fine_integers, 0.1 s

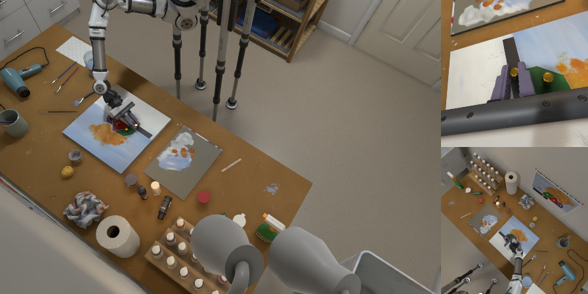R 740 92 801, 5 81 -59, 100 -6 1, 13. Base. Camera 1192 748 2065, -42 -19 -89, -56 82 9
74040,9216,80087,-17045,-16184,-8785,1337,0,0,0

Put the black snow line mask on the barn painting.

74034,9214,80084,-17052,-16199,-8767,3037,-12,27,1
